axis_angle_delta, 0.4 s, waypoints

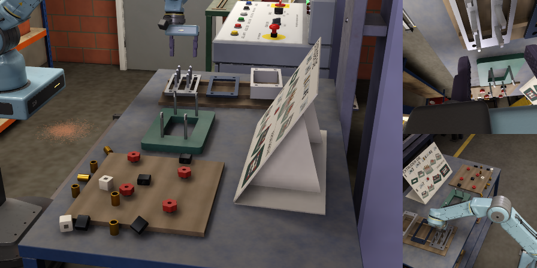R 656 11 137, 2 -26 -97, 100 7 0, 61. Base. Camera 1025 -1567 615, -16 89 -43, 98 18 0

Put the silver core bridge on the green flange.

position: 0.0 -0.1 -0.5; rotation: 0.99 0.12 -0.09 0.1
